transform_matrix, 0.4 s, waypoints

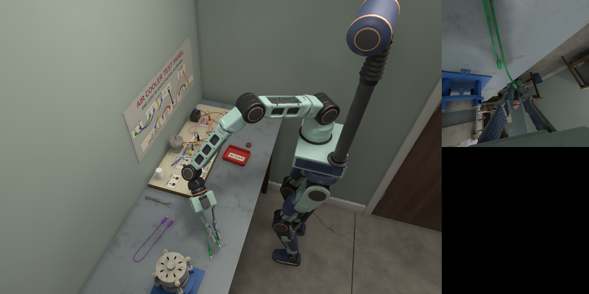R 329 551 93, -54 54 -65, -70 -71 0, 11. Base. Camera 92 1110 1245, 24 -65 -72, -95 -32 -2
matrix: 0.463 -0.705 -0.538 0.329 -0.454 -0.710 0.538 0.551 -0.761 -0.005 -0.649 0.093; gripper: 0.011
base: 0.000 0.000 0.000

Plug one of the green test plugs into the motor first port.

matrix: 0.664 -0.624 -0.413 0.319 -0.532 -0.782 0.326 0.552 -0.526 0.003 -0.851 0.239; gripper: 0.000
